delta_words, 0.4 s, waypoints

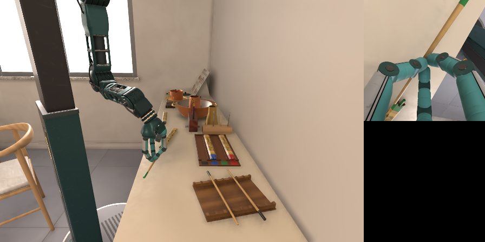R -104 399 662, 0 100 -2, -98 0 20, 3, tips 0 -4 151, 11 6 154, -11 6 154. Base. Camera 460, 0 35 94, 100 -1 0

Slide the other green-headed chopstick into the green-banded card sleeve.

R left 16 down 26 away 16 cw 1 close 3t500514492i493496495m508495495 B500500500
